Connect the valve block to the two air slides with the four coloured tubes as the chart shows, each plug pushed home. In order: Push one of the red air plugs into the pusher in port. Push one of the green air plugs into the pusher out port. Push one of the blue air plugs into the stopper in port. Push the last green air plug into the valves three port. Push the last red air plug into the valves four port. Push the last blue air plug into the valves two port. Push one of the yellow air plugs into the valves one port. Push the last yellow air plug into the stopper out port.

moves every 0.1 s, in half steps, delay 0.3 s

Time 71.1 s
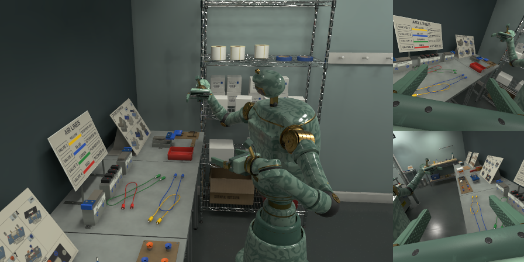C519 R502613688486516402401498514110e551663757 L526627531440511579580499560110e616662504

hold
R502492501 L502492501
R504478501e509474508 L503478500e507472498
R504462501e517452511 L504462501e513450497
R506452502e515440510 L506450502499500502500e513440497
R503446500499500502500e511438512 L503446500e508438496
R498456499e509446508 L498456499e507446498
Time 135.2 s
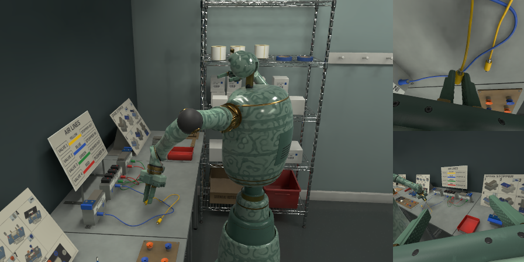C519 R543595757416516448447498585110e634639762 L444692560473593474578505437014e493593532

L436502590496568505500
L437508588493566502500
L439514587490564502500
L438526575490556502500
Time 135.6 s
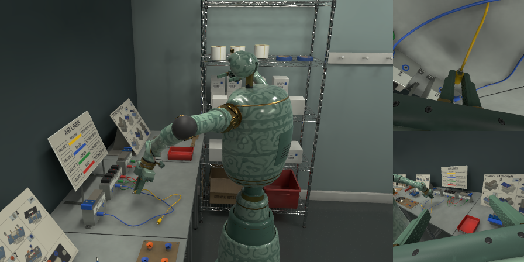C519 R543595757416516448447498585110e634639762 L429691579461592492536507407014e487602534

L440538560492542504500
L454540534496524502500
L470536514499510502500
L485522503
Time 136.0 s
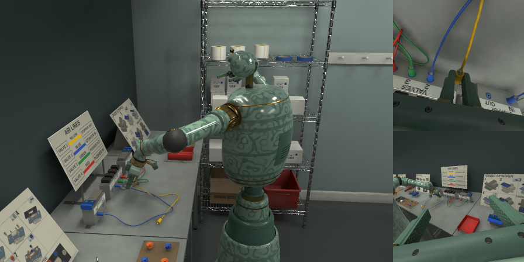C519 R543595757416516448447498585110e634639762 L417696594460591502499501400014e480614538

hold
L500500500
hold
L498500499
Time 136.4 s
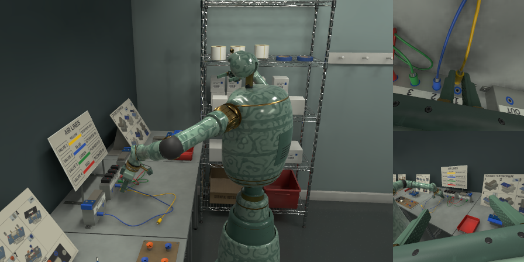C519 R543595757416516448447498585110e634639762 L412702597459591504491500400014e476623543

L484498494
L471498491
L467498493
L471498497
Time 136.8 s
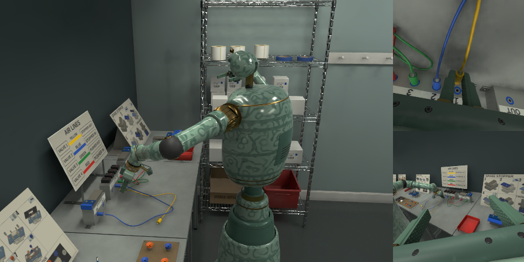C519 R543595757416516448447498585110e634639762 L411702597459591504491500400014e476623543

L476498501
L476498501
L472498503
L469500503
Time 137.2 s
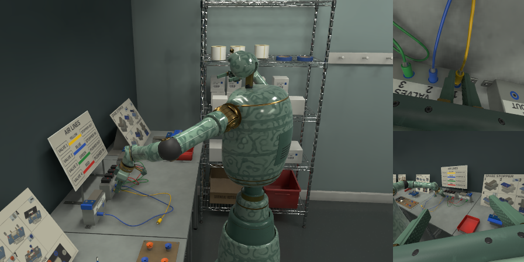C519 R543595757416516448447498585110e634639762 L404702596460591503491500400014e474626545

L475500502
L479498501
L490498500
L503498500
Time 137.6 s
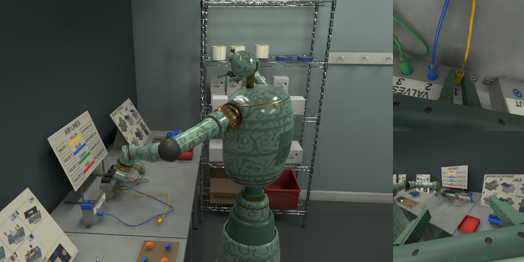C519 R544595757416516448447498585110e634639762 L403702596461592503491500400014e473628548

L506498499
hold
L504498501
hold
